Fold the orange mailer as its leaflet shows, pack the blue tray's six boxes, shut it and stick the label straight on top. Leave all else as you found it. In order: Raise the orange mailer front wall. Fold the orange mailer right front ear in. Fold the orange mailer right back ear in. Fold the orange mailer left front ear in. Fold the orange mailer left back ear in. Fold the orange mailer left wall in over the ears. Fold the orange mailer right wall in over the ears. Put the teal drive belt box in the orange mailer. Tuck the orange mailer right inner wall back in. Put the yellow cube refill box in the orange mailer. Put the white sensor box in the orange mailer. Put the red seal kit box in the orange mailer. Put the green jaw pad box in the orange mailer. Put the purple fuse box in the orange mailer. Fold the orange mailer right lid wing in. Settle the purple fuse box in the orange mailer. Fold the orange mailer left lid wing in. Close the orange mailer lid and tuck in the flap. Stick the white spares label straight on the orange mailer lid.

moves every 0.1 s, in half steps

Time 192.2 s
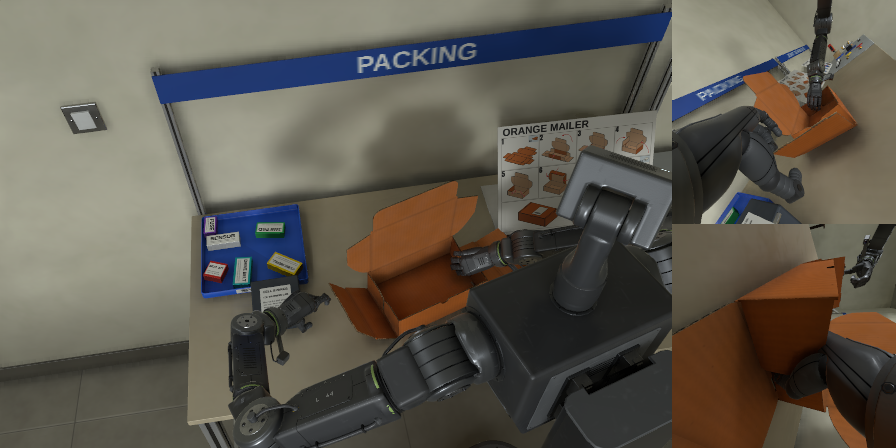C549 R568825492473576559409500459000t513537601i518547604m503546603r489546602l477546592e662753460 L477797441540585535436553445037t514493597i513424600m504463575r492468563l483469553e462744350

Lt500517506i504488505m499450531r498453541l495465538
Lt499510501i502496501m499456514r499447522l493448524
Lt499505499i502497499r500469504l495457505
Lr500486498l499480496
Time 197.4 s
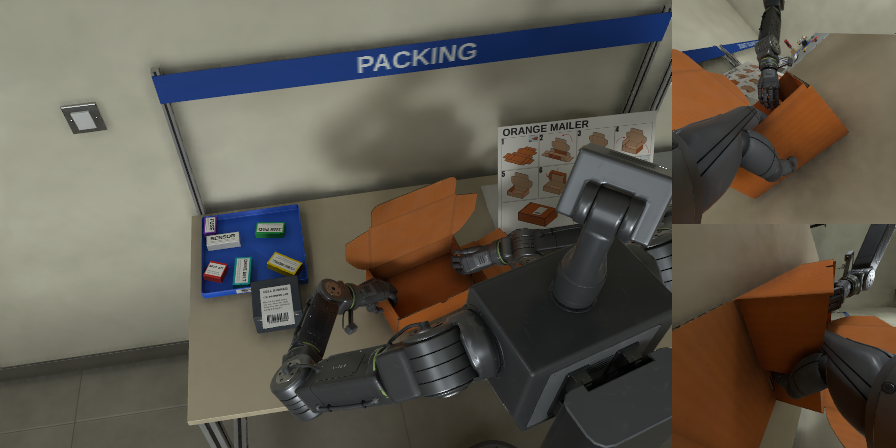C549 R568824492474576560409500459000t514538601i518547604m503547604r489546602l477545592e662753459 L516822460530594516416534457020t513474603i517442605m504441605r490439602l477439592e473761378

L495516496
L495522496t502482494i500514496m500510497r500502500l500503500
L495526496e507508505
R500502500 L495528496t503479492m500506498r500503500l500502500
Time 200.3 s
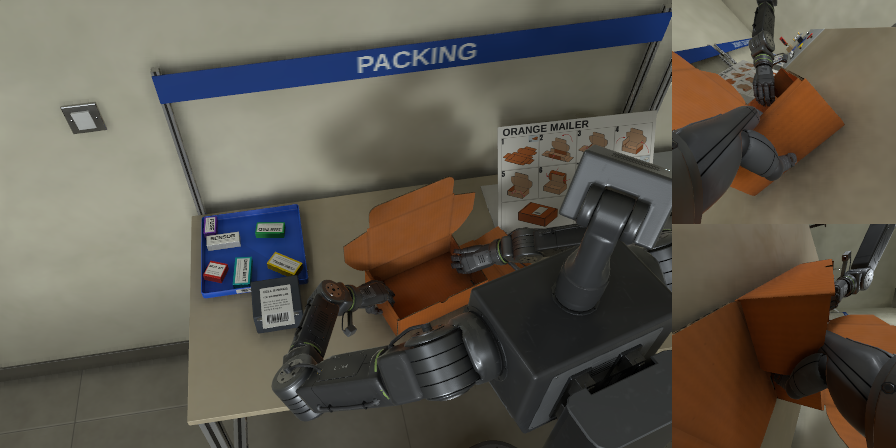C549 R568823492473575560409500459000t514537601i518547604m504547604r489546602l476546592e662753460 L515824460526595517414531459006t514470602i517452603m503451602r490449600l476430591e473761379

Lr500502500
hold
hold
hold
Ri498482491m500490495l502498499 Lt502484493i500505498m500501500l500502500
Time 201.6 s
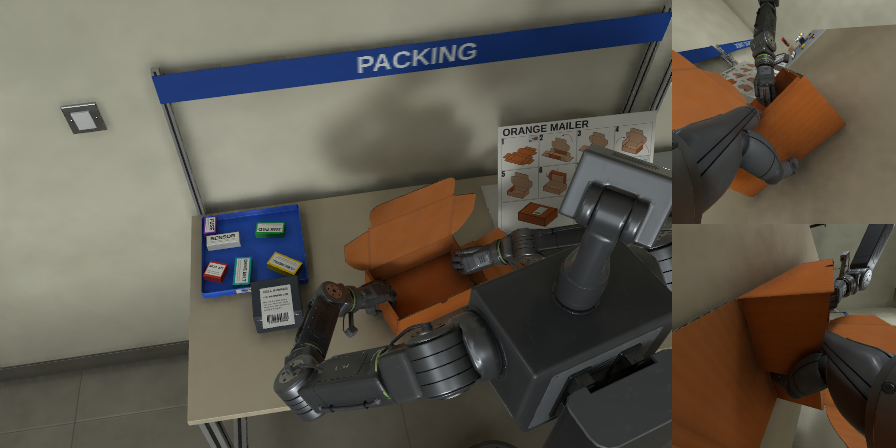C549 R568824492473575560409500459000t514537601i519547604m504547604r489546602l478546592e662753460 L516825460528594518415533458016t513476602i518447603m503447602r489446601l475422590e474762379

Ll501505502
Lt500501502i500494502m500496503r500497501l502506502
Lt500498500i500497501m500497502r500501501
Lt501486497i499504500m500501501l501504501
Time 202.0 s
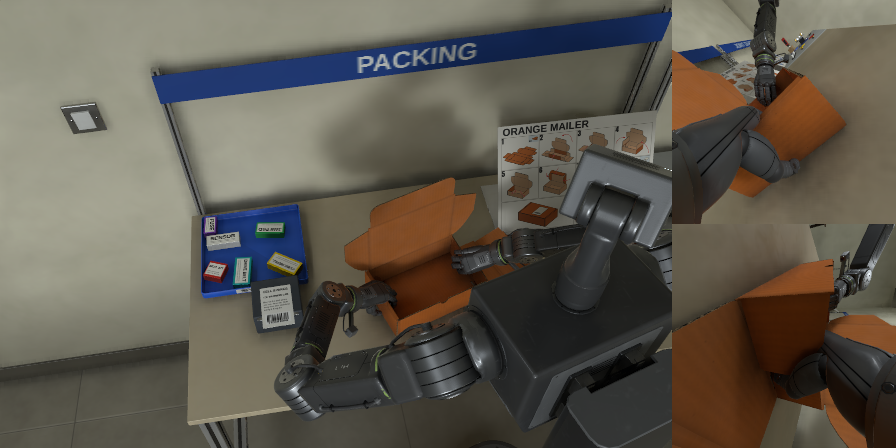C549 R568824492473576560409500459000t514537601i519547604m504547604r489546602l478546592e662753460 L516825460528594518415533458020t513477603i518444604m503444605r489445602l477425591e474762379

Lt503472489i499514496m500507498l501504501
Lt504465482i499517493m500509496r501505499
Rl500498499 Li500514494r500505499l501505501
L497514495t504465481i500515494m500507498r500504499
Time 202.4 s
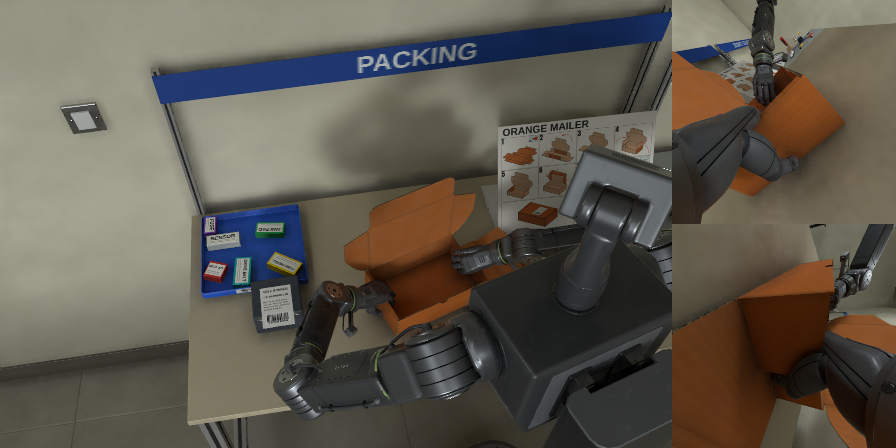C549 R568823492473575560409500459000t514537601i519547604m504547604r489546602l477546592e662753460 L515825460526595517414531459011t513473603i517451603m503450603r490449601l477425591e474762379

L497506495r500503499
L497496495r500504499l500505501
L497488495m501505498
L498486497i500511495l500505501
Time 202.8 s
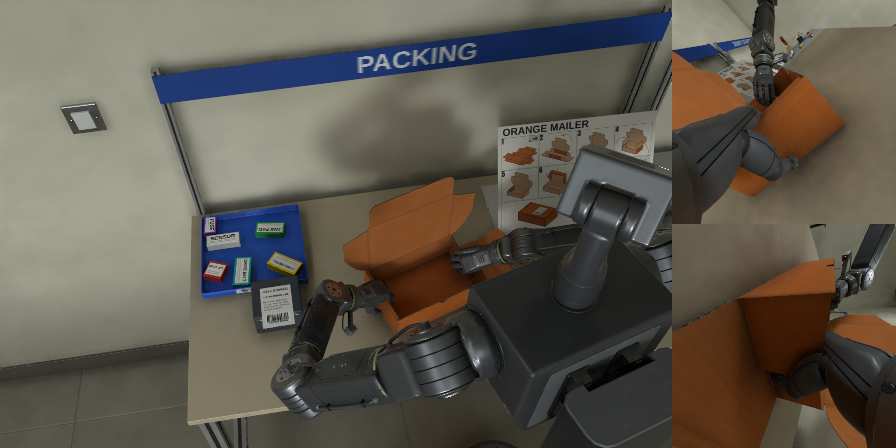C549 R568824493474576560409500459000t514537601i519547604m504547604r489547602l477546592e662753460 L515824460526595516415531458006t513473603i517456602m504454602r490453600l476427591e473761378

L500488496t505462478i500512495m501506498
Ll501504501
L501492497
Lt505461477r500502500
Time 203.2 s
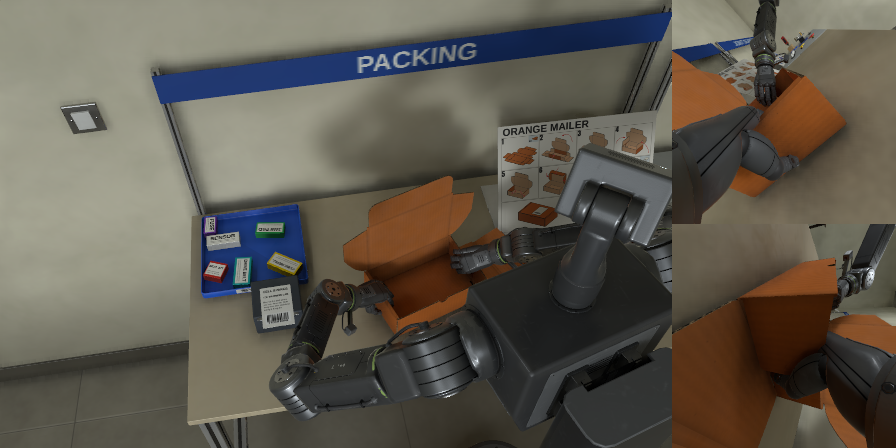C549 R568823492474576559409500459000t514537601i519547604m504547604r489547602l477547592e662753460 L515823460527595515415531457005t514474604i523457602m504456602r490453600l477429592e472761378

Li494510495l501502500
L501500497
L501508497
L502516499r501503499
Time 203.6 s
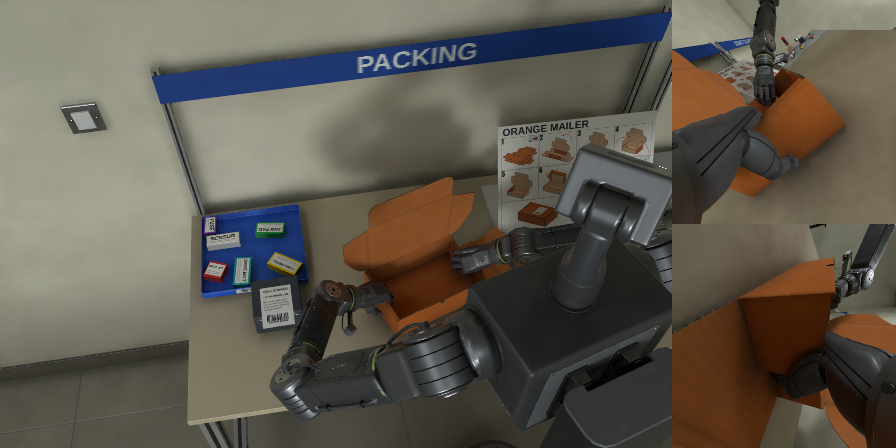C549 R568824492474576560409500459000t514537601i519546604m504547604r489547602l477547592e662753460 L515824460527595515415531457005t513473604i516456603m504455603r489454601l478429591e473761378

L500522500
L500524500
Lt505462478i501513494l499504501
hold
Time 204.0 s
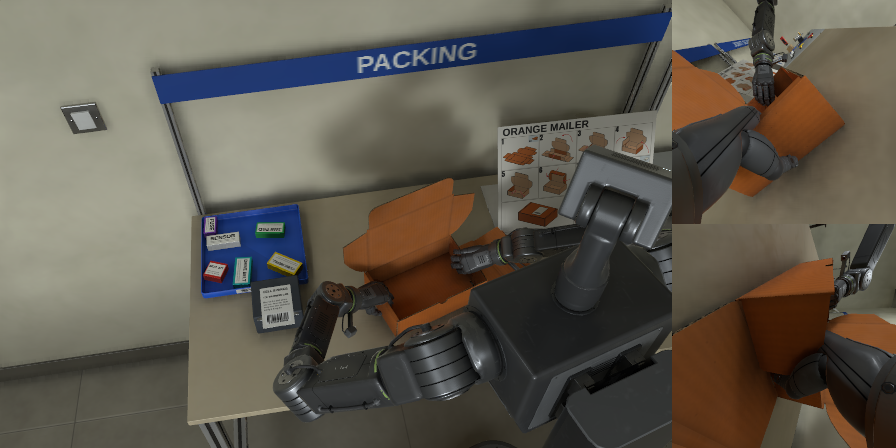C549 R568823492474575560409500459000t514537601i519546604m504547604r489547602l477547592e662753460 L515825460527595516415531458005t513473604i515456603m504455602r490454601l477429591e474762379

hold
Rt503527483i497484492 L500526500t505464480i501511494r500502500
Rt502523487i497486494m500492496 L500532500t504468484i502509496m499503499r500501500
Rt502521489i497488495r501494497 Lt503471487i502507497m499502500
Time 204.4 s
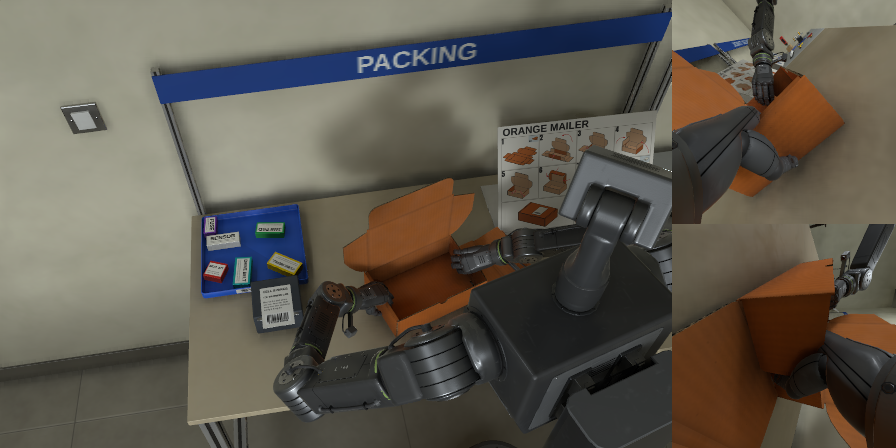C549 R568823492474575560409500459000t513536602i516546604m503547604r489547602l477547592e662753460 L515825460526595517415531458005t513473604i516456603m504455603r490454601l476429591e474762379

Rt502519490i499490495m500493496r501494498 Lt503473488i502506497m500501499
Rt503518491i501492497m500494497r501495498l501498500 Lt503474489i500505497m500501499
Rt503517492 Lt502481493i500504498r500501500l501503501
R498502504500500500500 L498502504500500500500t500494498i500501500m500500501r500499500l500501500
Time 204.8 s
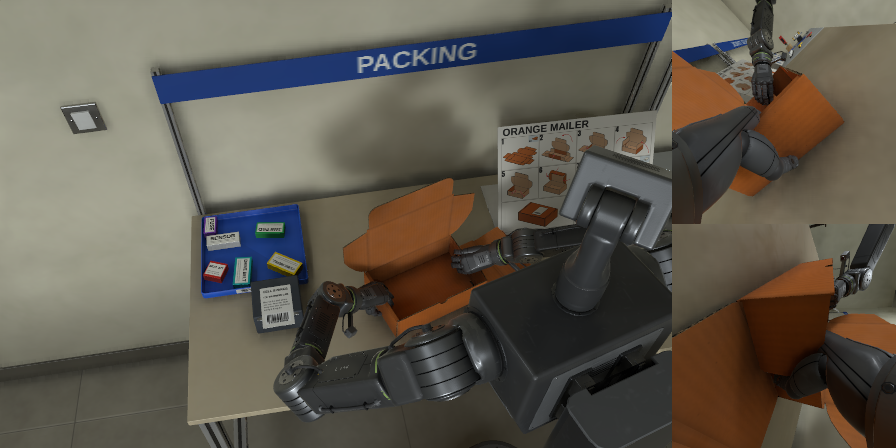C549 R568823492474576560409501459000t513536602i517546604m503547604r489547603l476547592e662753460 L515825460526595517414530459006t513473604i517456602m503455603r490454601l476428591e474762379

Ri500492497 Lt500501500i500500501l500499500
Rt502517492m501495497
Lt499500500
Li500501499m500500499l500501500
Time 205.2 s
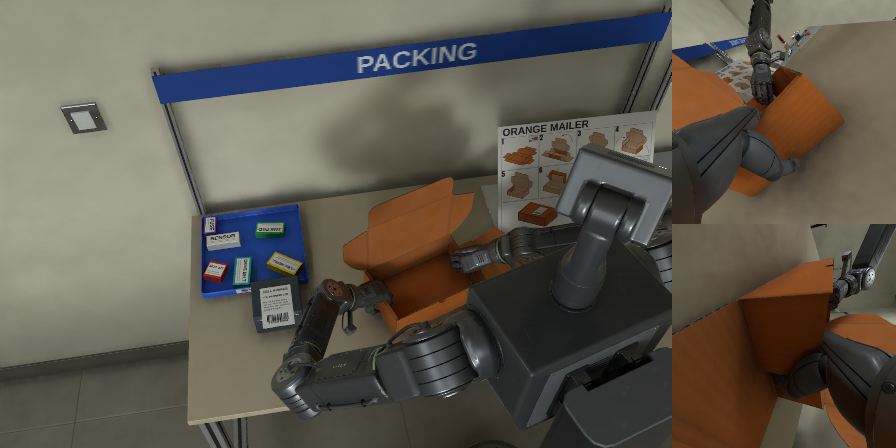C549 R568824493474576560409501459000t513536602i517546604m503547604r489547602l477546592e662753460 L515825461524595517414529459009t514476604i517455604m504454604r490453601l476427591e473761379

Rt502520490i500491496m501494497 Lt499502500i500497500m500497500r500497500l500497500
R501502497t505530481i500485492m501490495r501493497 L501498497497498495500t499505500i500491500m500491500r500491500l500493499
R499506498t505531480i500484492 L499492498497496495500t499503500i500491501m500493501r500493501l501497500
R500510500t505531479i500483492m500489494l501497499 L500488500495496496500t500504500i500490501m500492501r500492501l502500500
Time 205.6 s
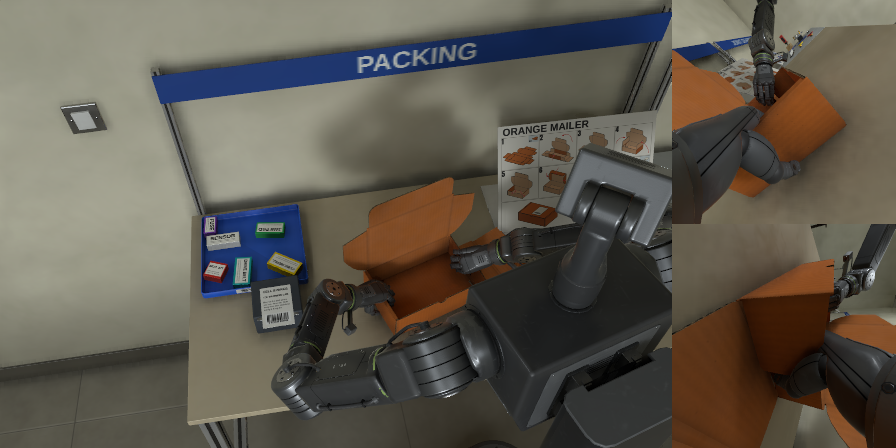C549 R567824493474576560409501459000t513537602i514546604m504547604r489547602l477546592e662753460 L515824461526595516415530458020t513479604i518446604m504447604r490446602l476422590e473761379

R500510500 L498484501495494496500t500502500i500494501m500494501r500494501l502501500
R501514502l501497499 L500480500495496499500t500503501i500494501m500493501r500493500l501498499
R501516502i498482491l500498499 L503476501495498503500l500497499
L503482501l499499500
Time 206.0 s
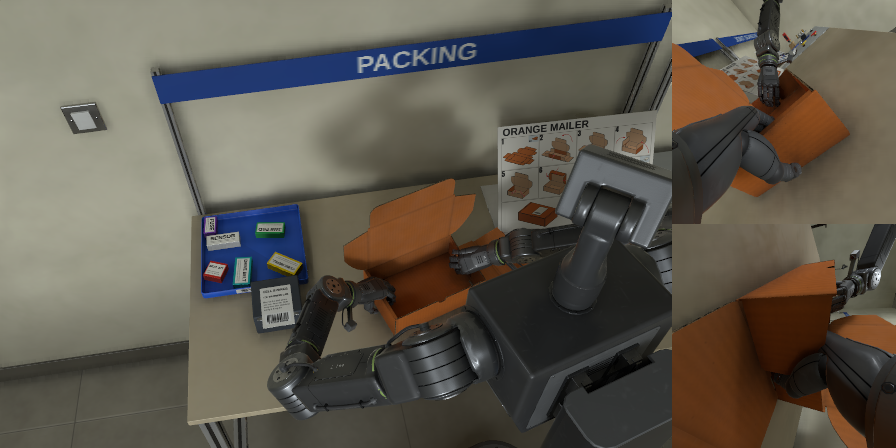C549 R567824493474576560409501459000t513537602i518547604m502546603r489546602l476545592e661753460 L514820460525596513415529455031t512483605i518439605m504439605r490438602l477420590e472760379

R504516502 L504490502499500503500l499502501
Rt505530480i499481490m502491496r501495498 Ll500504502
Ll500504502
hold
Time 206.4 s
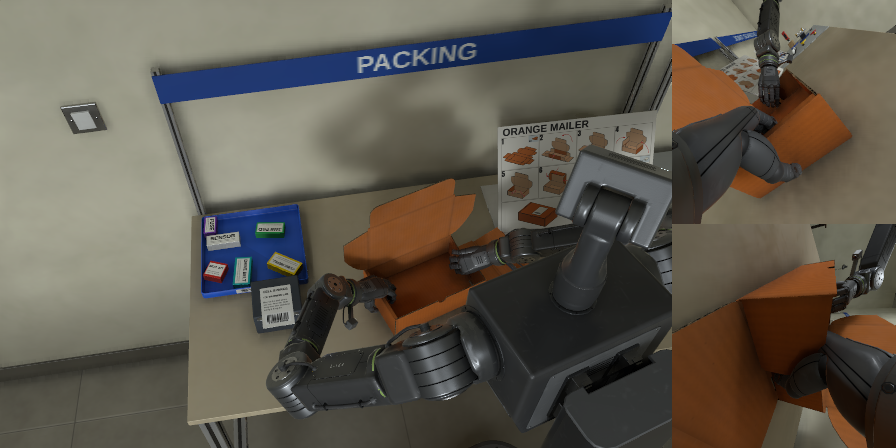C549 R567824493474576559409501459000t513537602i517547604m504547604r490546602l476545591e661753460 L515820460525596513415528455031t512483605i518439605m504439605r490438602l477424592e471759379

L503494501498500501500t500502500i500498500m500498500r499498500l500502500
L501466502496498505500l499500500
L501430502494496510500i500498500m500498500r500499500l500502500
L512408509490492518500t500503500i500497500m500497500r500498500l500501500
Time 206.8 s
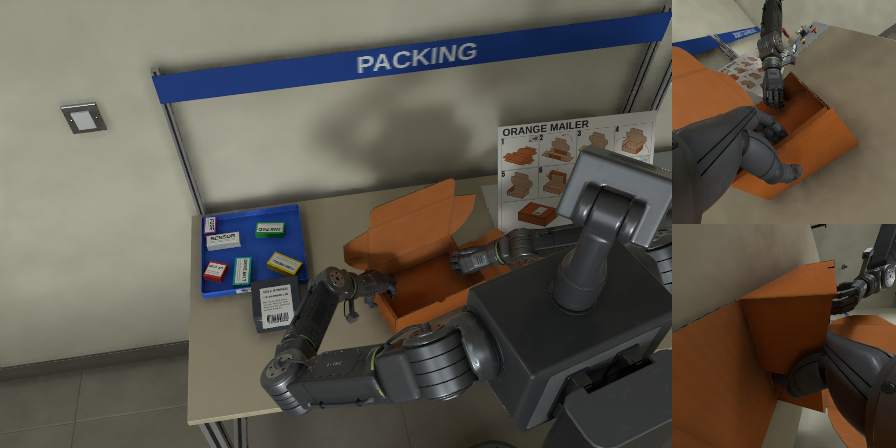C549 R567824493474576560409501459000t513537602i517547604m504547604r490546602l476545591e661753460 L514813461521597511415524453035t512485605i518437605m504437605r489436602l477427592e469756379

L529406518485488525500t500502500i500498500m500498500l500502500
L552424537480484530500t500504500i500496500m500496500r500496500l500499500e490452566
L566444549480484530500l500501500
L556466541487488521500l500502500
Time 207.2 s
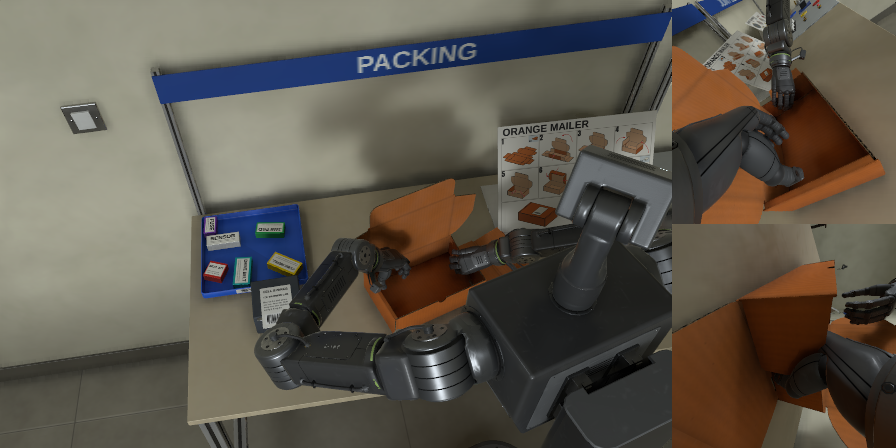C549 R567824493474576560409500459000t513537602i517547604m504547604r490546602l476545591e661753460 L522800467503600502417503444043t512488605i518433605m503433605r489432602l477428592e466748388

L532484523l500503500
Ll500502500
hold
L500500500
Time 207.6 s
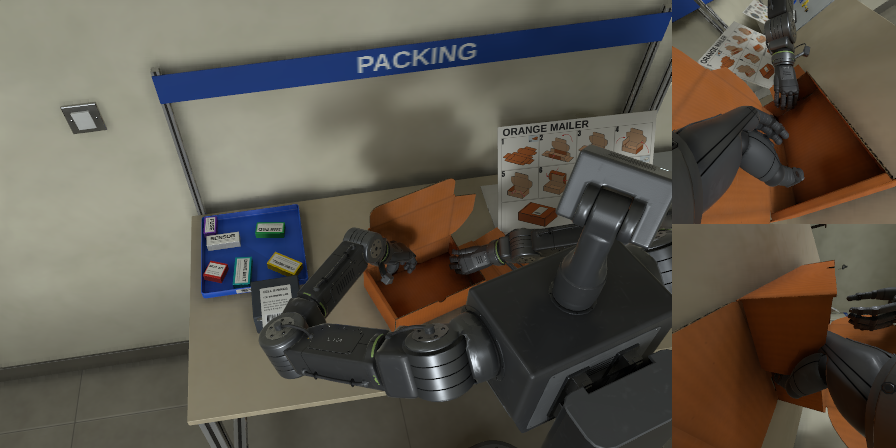C549 R567824493474576560409501459000t513537602i517547604m504547604r490546602l476545591e661753460 L525799468500600500418500443044t512489605i518433605m503432605r489432602l477430592e468747393

hold
hold
hold
L502500499
hold
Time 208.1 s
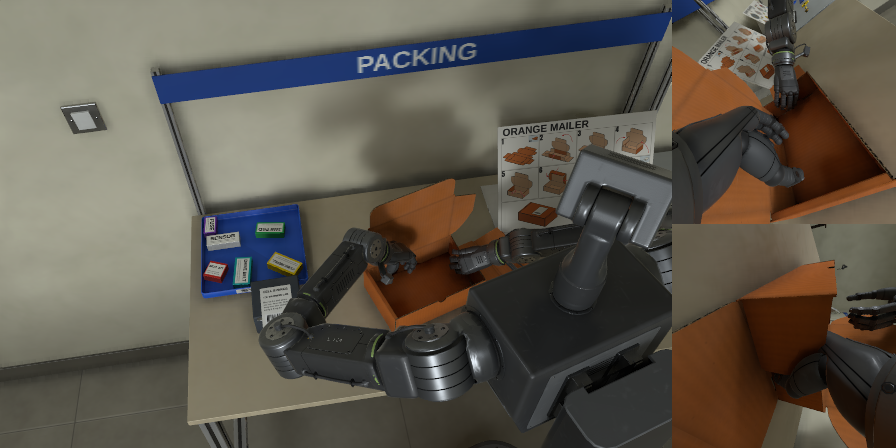C549 R567824493474576559409501459000t513537602i517547604m504547604r490546602l476545591e661753460 L525799468500600501418500443044t512489605i518433605m503432605r489432602l477430592e468747393

hold
L503500501
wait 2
L525522511t500502500i500498500m500498500r500498500l500498500
L545546522t500503500i500497500r500497500
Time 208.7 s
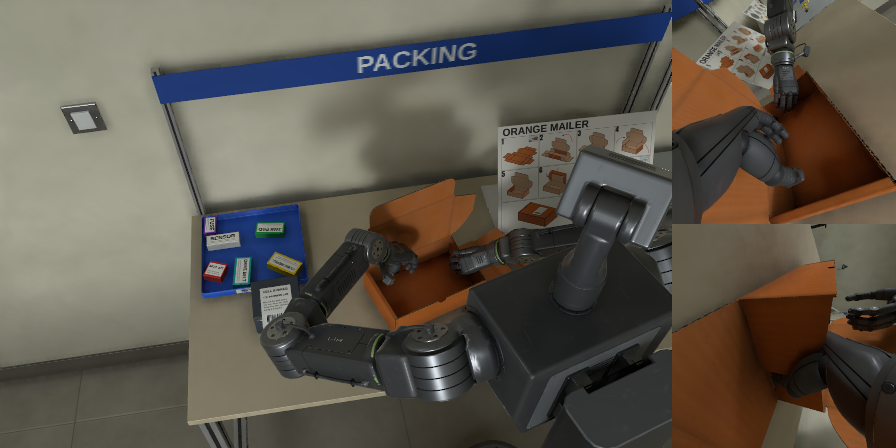C549 R567824493474576560409501459000t513537602i517547604m504547604r490546602l476545591e661753460 L527801469500600500418501443046t512490605i518431605m503431605r489431602l477429592e469748393

L552572525t500504500i500496500m500496500r500496500l501498500
Rt504524486i500485493m500493497r500496498 L542584520i500498500m500498500l500498500
Rt501509496i500495498m500497499r500499499l500499500 L525592511t500504500i500496500m500496500r500496500l500496500
R505510501t500499500i500501500m500501500r500501500l500501500 L512594505
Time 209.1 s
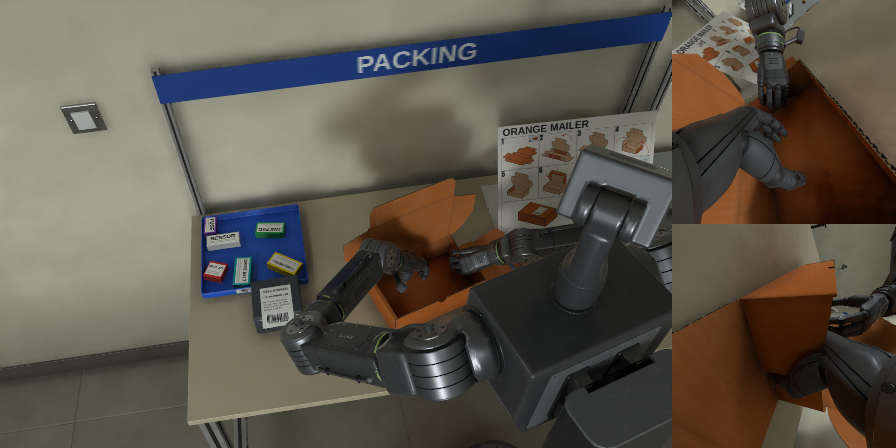C549 R567825493474576559409501459000t513536602i517547604m504547604r489546602l476546592e661753460 L533816472500600500418500443054t512494605i518427605m503427605r489427602l477425592e476755398

R509488495499502498500t500499500i500501500 L503576501
R511458487495502499500t500499500i500502500m500502500r500502500l500502500 L500550500
R509428483481504495500t501499500i500502500m500502500r500502500l500502500 L502530499
R509412483465508488500t500495500i500505500m500505500r500506500l501504500 L501524495
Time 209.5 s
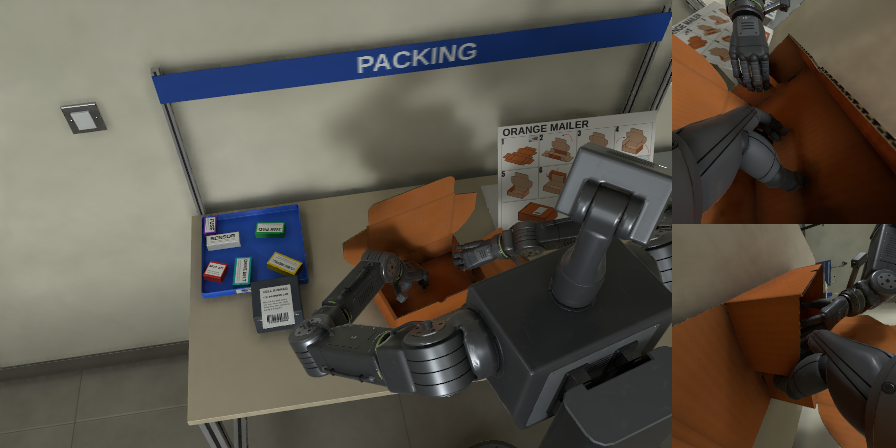C549 R569817491477581554408500461003t513534602i517550604m504550604r489549602l476548592e664749461 L534825473500600500418500443056t512495605i518426605m503426605r489425602l477424591e480759398

R505412488454510481500t500492501r500506500l501508500 L500524496
R503416494449512481500t500492502i500503501m500504501r500505500 L498524497
R504436502454518485500t500493502i501504501m499504501r500505500l500507500 L496526498t501500500
R509456511459526489500t500494501i501504501m499504501l500505500 Lm500498501
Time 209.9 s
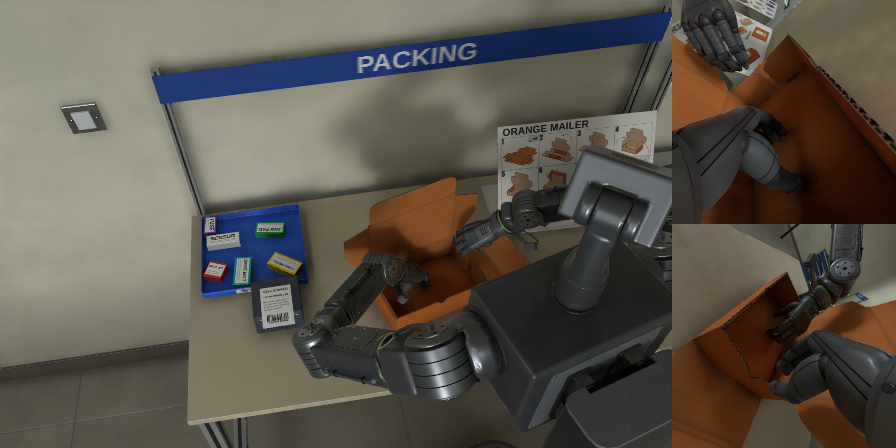C549 R571804489489594531405500469018t513525604i517555605m504555605r489556602l477557592e663735469 L534826473500600501418500443057t512496604i518426605m504427605r489425602l477424591e481760399

R513474518465530492500t500494500i501504500m500504500r500504500l500505500 Lt501499500
R516478523468532493500t500497500i500501500m500502500r500501500l500502500
R516480523469534495500t500496500i500504500m500504500r500504500l500504500
R519482524470532497500i500503500m500503500r500502500l500502500 Lt501498500m499497501
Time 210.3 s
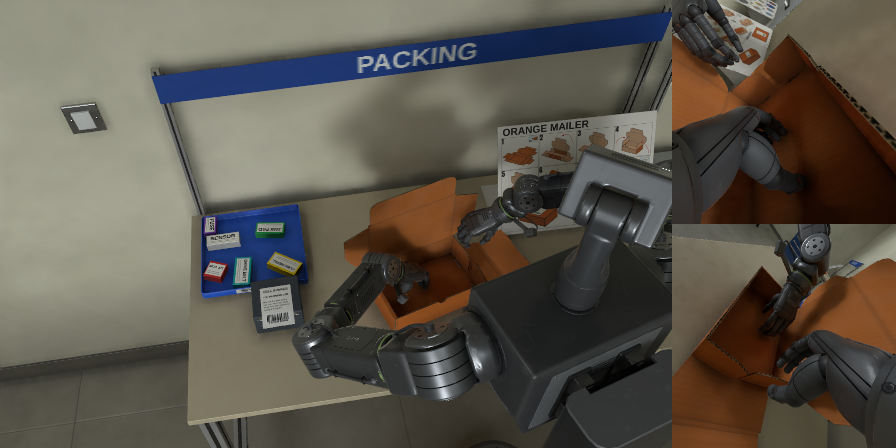C549 R574800492498599513401499489027t513520604i518559605m503559605r489560602l477562592e663732470 L534826473500600501418501443057t512497604i518426605m504427605r489425602l477424591e481760399

R531488526477520504500t500494500i500506500m500505500r500505500l500505500
R548494530486506513500t500497500i500502500m500502500r500502500l500502500 Lm499496501
R560498532492496518500t500494500i500505500m500506500r500506500l500506500 L497524495t501498501
R563500533494494522500t500498500i500502500m500502500r500503500l500502500 Lt501498501i499500501m499496502
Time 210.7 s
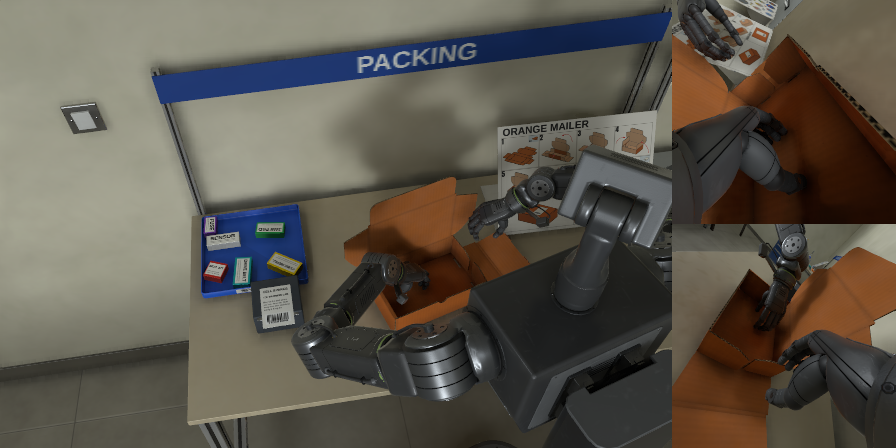C549 R582799497490599504401491494038t513514604i518564605m503565605r489565602l477567592e669731467 L534826473500600501418501443058t512496604i518426605m504427605r489425602l477424591e481760399

R563504533494492525500t500494500i500506500m500506500r500506500l500506500
R562508531494492525500t500498500i500502500m500502500r500502500l500502500
R559518530495492524500t500493500i500507500m500506500r500506500l500506500 Lt501497501
R556528528495494524500t500498500i500502500m500502500r500502500l500501500 Lm499495501
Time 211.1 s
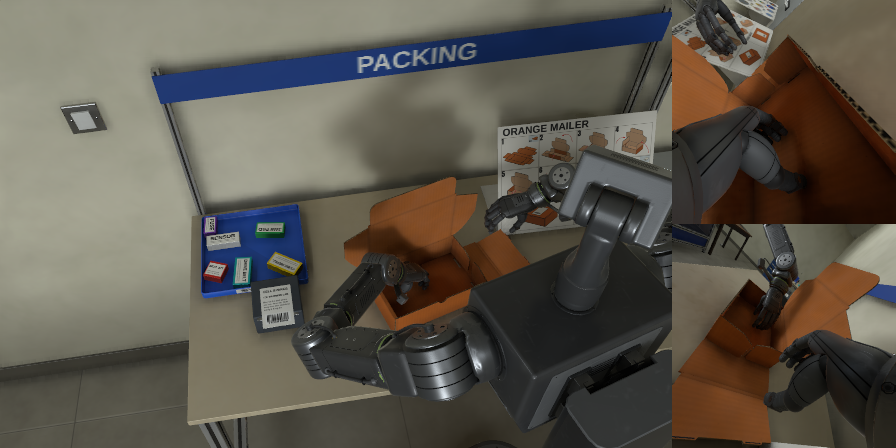C549 R593801502476597500404476490048t513509604i518570606m503570605r489570602l477573592e674734461 L534825473500600501418501443057t512496605i518426606m504427605r489425602l477424591e481760399

R547540526495494524500t500493500i500506500m500506500r500506500l500505499
R540548521494494525500t500498500i500502500m500502500r500502500l500502500
R528556516495492524500t500493500i500507500m500507500r500507500l500504499 Lt501498500i499498499m499497500
R517560509495492524500t500498500i500502500m500502500r500502500 Lt501491500i500502500m500501500
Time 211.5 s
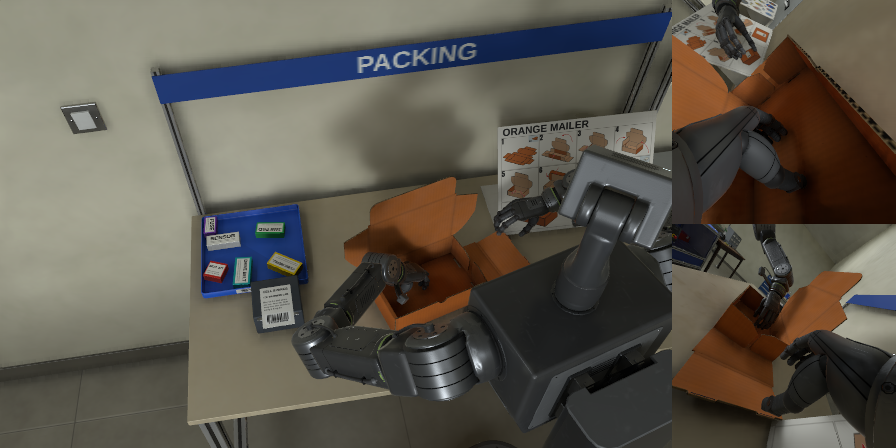C549 R600809506461592495409461487059t513504604i518575606m503575605r489576602l477575592e673742459 L534825473500600501418501443057t512496605i518426605m503427605r489425602l477424591e481760399

R502564503495494524500t500493500i500506500m500507500r500507500l500505498 Lt501484499i500506500m500503500
R492562498494494522500i500505500 Lt501483499i500507500
R478546490495496519500l499506498e453560488 Lt501487500i500505500m500502500
R470522485497498518500e469548483 Lt501490500i500504500m500501500
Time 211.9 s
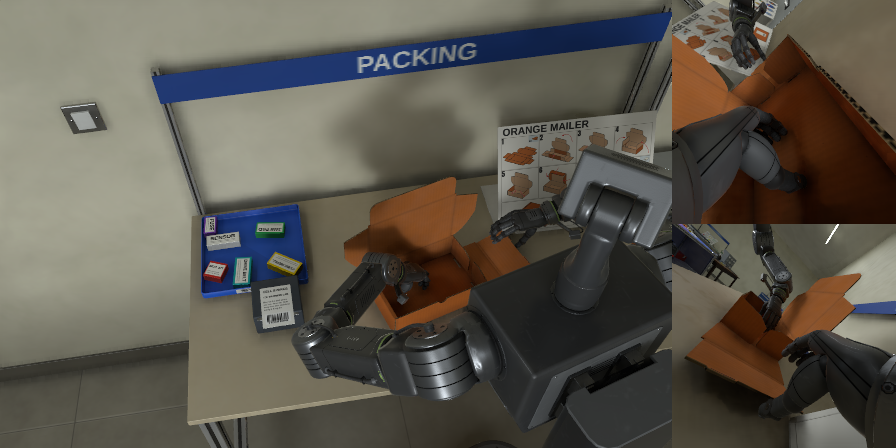C549 R598818505449586491416448485070t512498604i518580606m503580605r489581602l477581590e664753458 L534826473500600501418500443057t512496604i518426605m504427605r489425602l477424591e481760399

R472496484496500521500e485538479 Lt501492500i500503500
R479474487496500525500e495528480 Lt500494500i499502500
R483462491495500524500 Lt500495500m500500501
R486456492497500518500 Lt500496501i500501501
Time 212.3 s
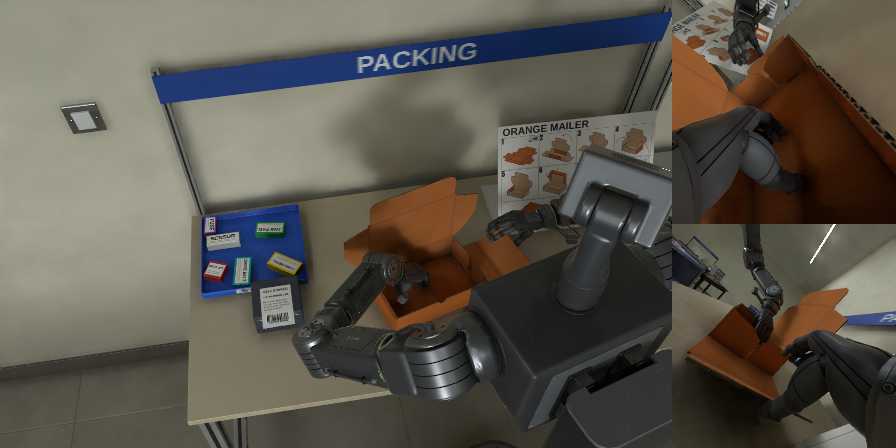C549 R594814502438577489424437486071t512497604i518581606m503580605r489581602l476581589e662759455 L534826473500600501418501443057t512497604i518426605m504427604r489425602l477424591e481760399

R483450491497500511500 Lm500499501
R478444490498500508500e523496484 L497524495498500501500t500497500
R470440488e520498483
R462440483499500505500e518502483
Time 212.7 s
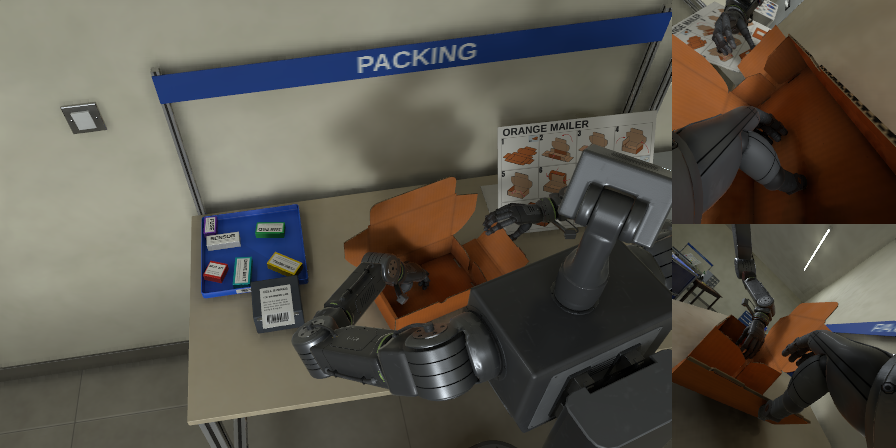C549 R590804500434574488427433487071t512497604i518581606m503580605r489581602l476581589e666758453 L534826473501600501418501443057t512497604i518426606m504427605r489425602l477424591e481760399

R453440479e515500486
R443442473t501502501e512496493
R428448468500500500500e505494501
R418456462t502503501 Lt500498501
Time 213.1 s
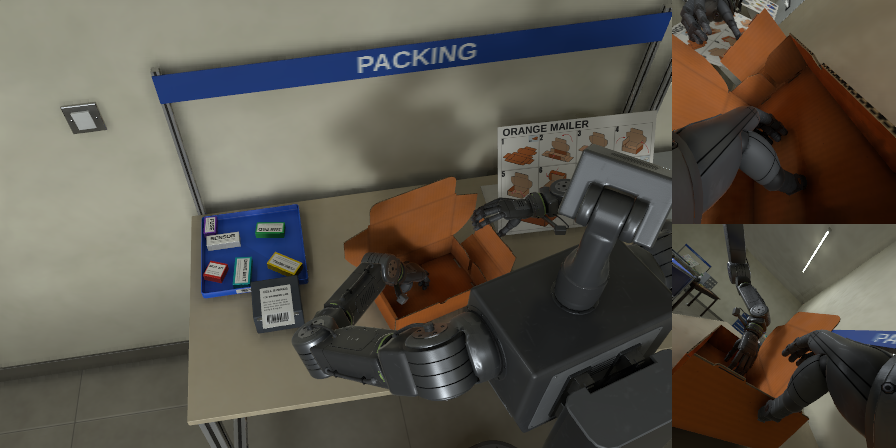C549 R580794496434574488427433487072t512496604i518581606m503580605r489581602l476581589e668757451 L534826473501600501418501443057t512497604i518426606m504427605r489425602l477424591e481760399

R411468459499500498500t502504501
R411478459
R415490462500500500500t502504501
R431500469 Li500499500
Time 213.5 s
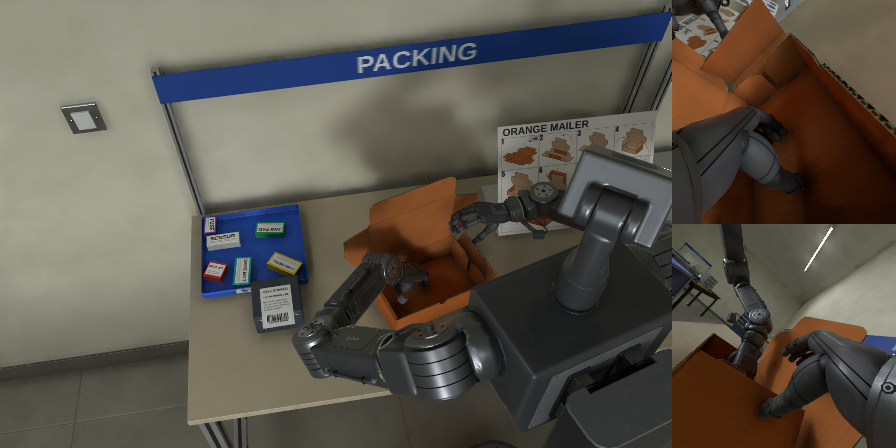C549 R565790489434575488427433487069t512499605i518581606m503580605r489581602l476581589e665758453 L534825473501600501418501443057t512497604i518427606m504428605r489425602l477424591e481760399

R485500495502500499500t503502500e499496505
R545496522500500496500t503500500
R591498544500500493500t503499499
R604508551500500493500t502498499
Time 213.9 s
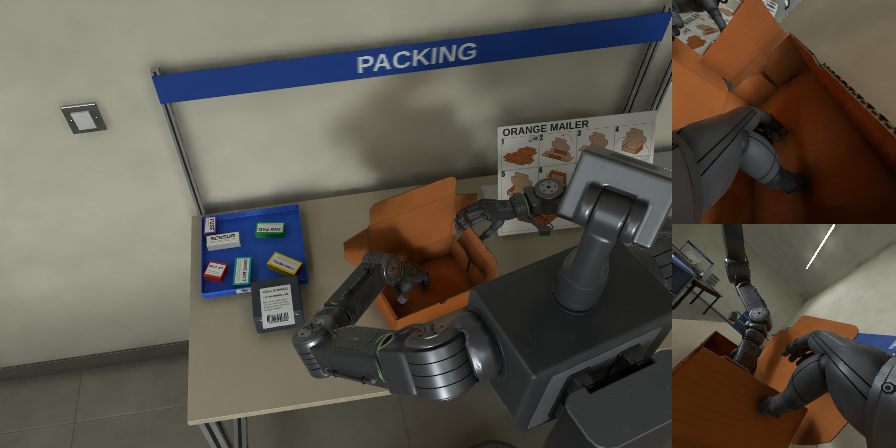C549 R572790492437576489425436487068t514500605i518581606m503580605r489581602l476581589e667756453 L534825473500600501418501443057t512497604i518426605m504427605r489425602l477424591e481760399

R605516550502500492500t501498499
R606518547500500493500e529474495
R609518543502500492500t499499500e529472497
R610516542502500492500t498500500
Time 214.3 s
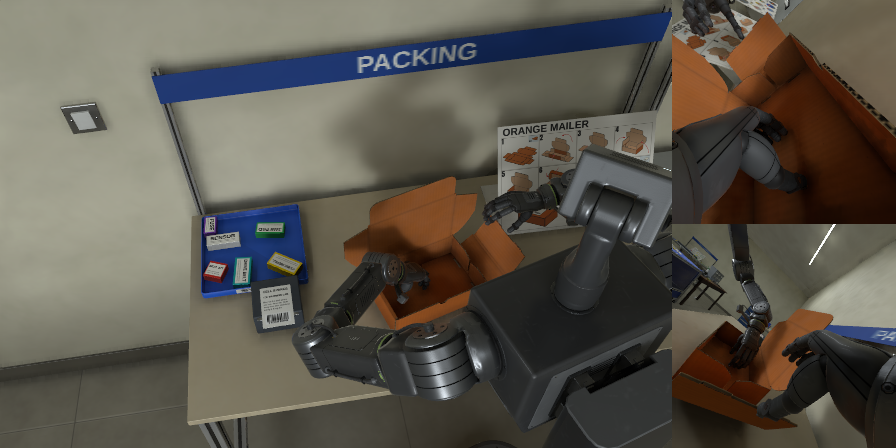C549 R591793500440579490422439486070t514498604i518581606m503580605r489581602l476581589e672752452 L534825473500600501418501443057t512497604i518426605m504427605r489425602l477424591e481760399

R609520543501500490500
R600522544t499500500
R568518532500500493500
hold
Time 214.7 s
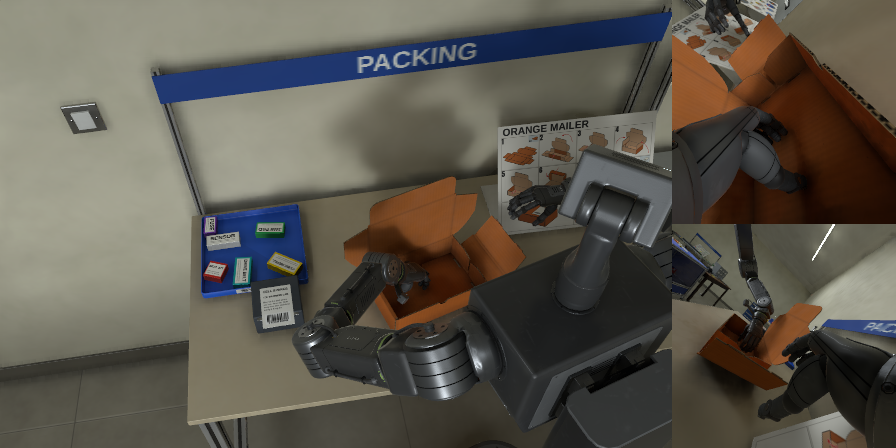C549 R607796507443581490420442486070t513498604i518581606m503580605r489581602l476581589e674750452 L534825473500600501418501443057t512497604i518427605m504428605r489425602l477424591e481760399

R507504505501500497500
hold
R500500500
R501504497t500498501i500502500m500502500r500502500l500502499
R510528482500502500500
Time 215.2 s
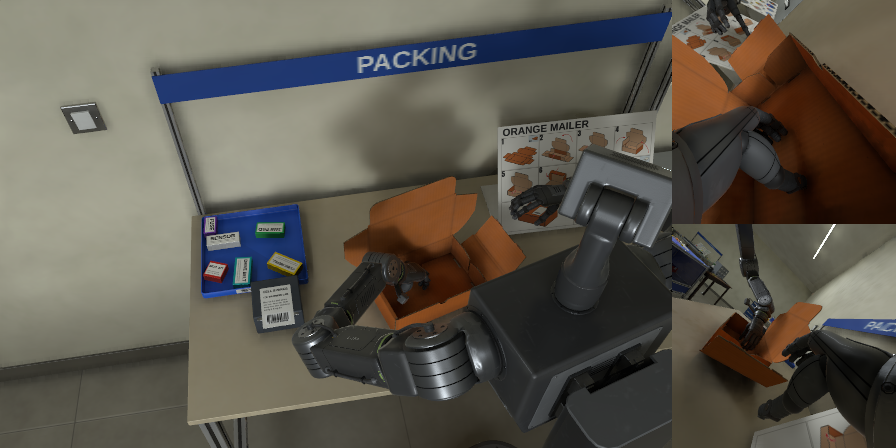C549 R608797507443582490419442486072t513497605i518581606m503581605r489582602l476582589e674750452 L534825473500600501418501443057t512497604i518426605m504428605r489425602l477424591e481760399

R518554464t500498500i500502500m500503500r500502500l500502499
R516578460500504500500r500502500l500502499e505522476
R503584466m500501500r500501500l500501499
R475554473t500503501i499498500m500498500
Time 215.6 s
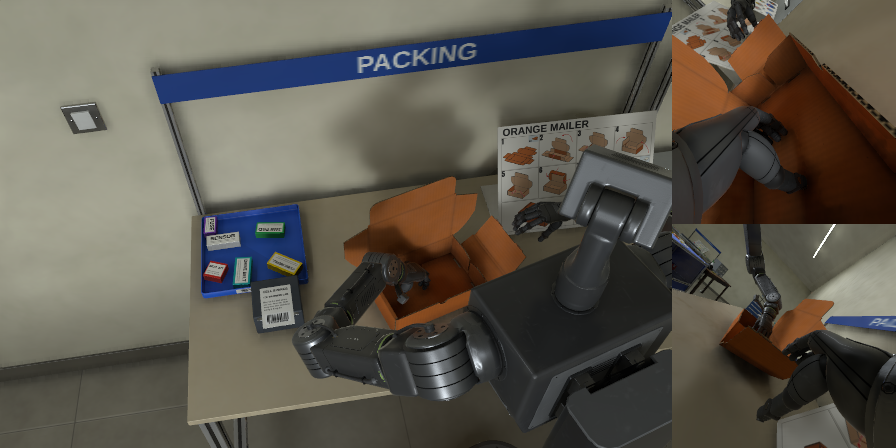C549 R611808501443582491420442487076t513495605i518583606m503584605r489584603l477583588e675753449 L534825473500600501418501443057t512497604i518426605m504428605r489425602l477424591e481760399

R451514475499496498500t500501500i500499500m500499500r500499500
R435482476499492498500t500506501i500498500m500499500l499501499
R428472475500490500500t500499499i500500499
R417466470500488500500t500502500i500498500m500498500r500499500e493496511
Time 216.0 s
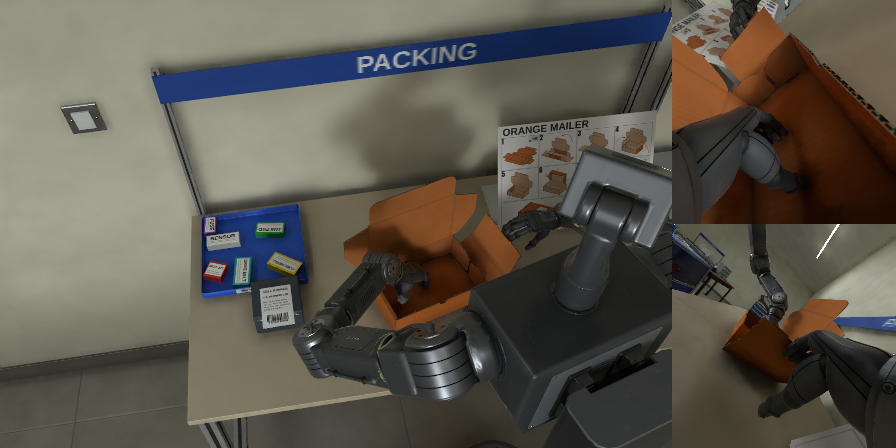C549 R601808496444582489420443485070t513499605i518581606m503582605r489583603l477580590e673755448 L534825473500600501418501443057t512497604i518427605m504428605r489425602l477424591e481760399

R406464467500486500500t500511501i500494501m500495500r500498500l500502499
R401468465500484500500t500520501i500489501m500493500
R401480465500484500500t500498499i500501499m500499500l500501500
R406498467502486499500t500495499i500503499m500501500r500498500
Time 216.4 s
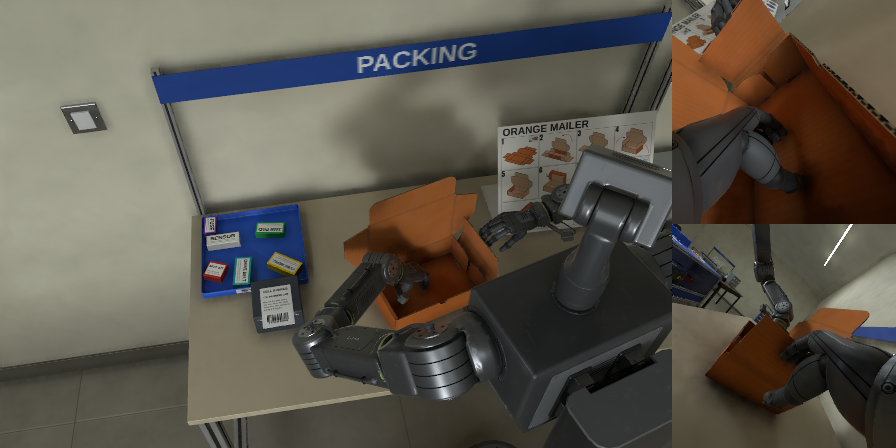C549 R585803490445582484421443477051t513511606i518572606m503576605r489581602l477580590e669756451 L534825473500600501418501443057t512497604i518427605m504428605r489425602l477424591e481760399

R413512470502488496500t500491498m500501500l499499501
R425526474505488488500t500499500i500499500m500498500r500496500e453514523
R436536477507488480500t500508500i500494500m500496500r500494500l500496502e455506526
R453546483511492471500t501523498i500487499m500492499e465498527
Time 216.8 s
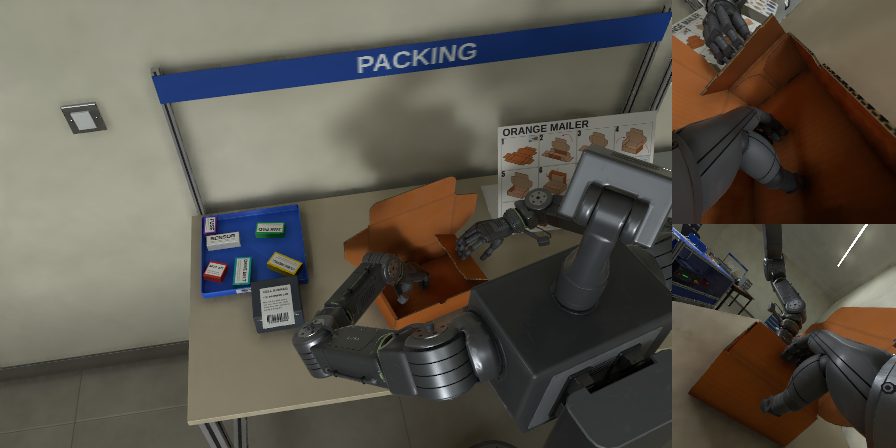C549 R571807485451585482420448470057t513505605i518573605m503575605r489577602l477578591e661759455 L534825473500600501418501443057t512497604i518427605m504428605r489425602l477424591e481760399

R467550487513496467500t501527496i500486499m500491499r500495500l500496501e472494523
R483550494513500467500t502529492i500483498m500488499
R488550495512500472500t499491500i500504500m500501501
R489542497506500483500t500487501i500508500m500505501
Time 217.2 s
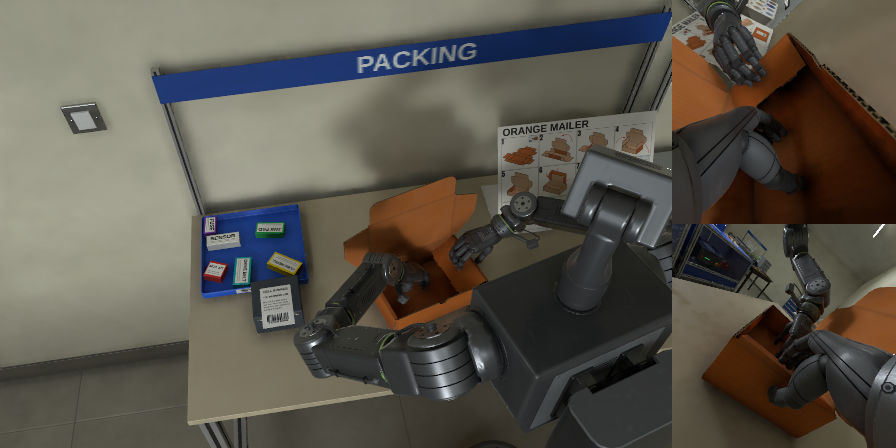C549 R569814484469594488412467465035t512517603i518564605m503566605r489572602l477574592e657757459 L535826473500600501418501443057t512498604i518428605m503429605r489425602l477424591e481760399

R489526497t500485501i500510500m500507501
Ri500505500m500504500
Rt501500500
Rt500503500i500499500
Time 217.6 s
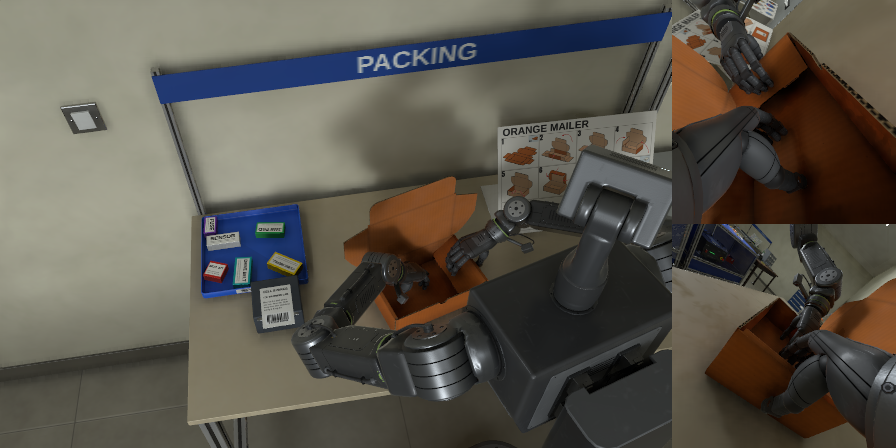C549 R568817484472595489411470465058t512504604i518574605m503574605r489572602l477574592e656758459 L534825473500600501418500443057t512496604i518426605m504427605r489425602l477424591e481760399

Ri500497500m500499500
Rt500502500 Lt500498500
Ri500497500m501498500
hold
